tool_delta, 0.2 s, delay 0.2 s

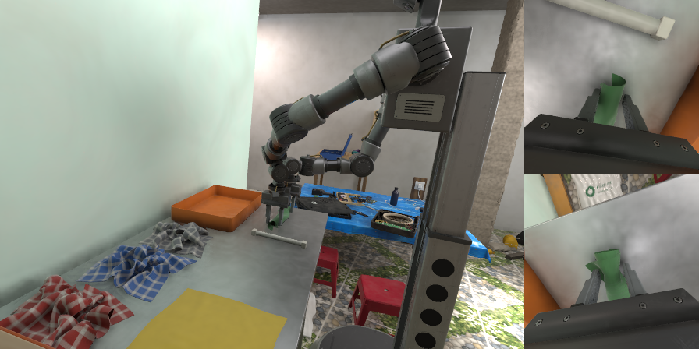R 149 429 1250, 0 100 0, 94 0 -34, 40. L 83 428 1077, 0 100 1, -94 0 35, 40. Base. Camera 452, 2 21 98, 100 -8 0

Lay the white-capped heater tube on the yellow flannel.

R502500468500500500500 L503499468500500499500 B500500500
